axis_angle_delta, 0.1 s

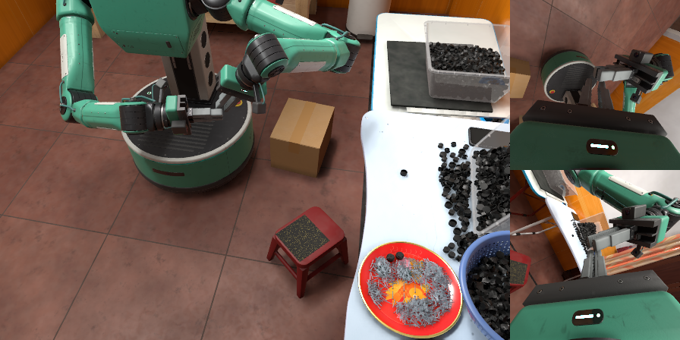R 497 353 237, -26 96 -5, 20 10 97, 2. L 473 362 248, -7 -58 -81, 32 -78 54, 12. Camera 1195 643 920, -61 -18 -77, -22 97 -6

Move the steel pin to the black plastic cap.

right position: 0.0 0.0 0.0; gripper: 0.4
left position: -0.1 0.1 0.3; rotation: 0.99 -0.10 0.09 0.1
